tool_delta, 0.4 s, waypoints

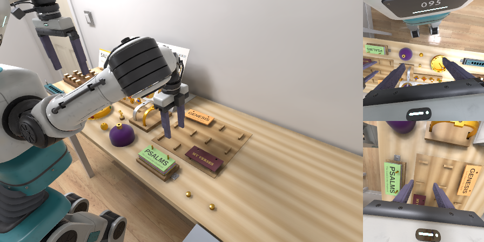R -55 504 615, -1 100 -2, 64 2 77, 66. L -413 283 715, 0 100 0, -91 0 42, 128. Base. Camera 580, -3 60 80, 100 6 0

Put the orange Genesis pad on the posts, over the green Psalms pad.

R520660505499500495500 L500500500500500500500 B500500500
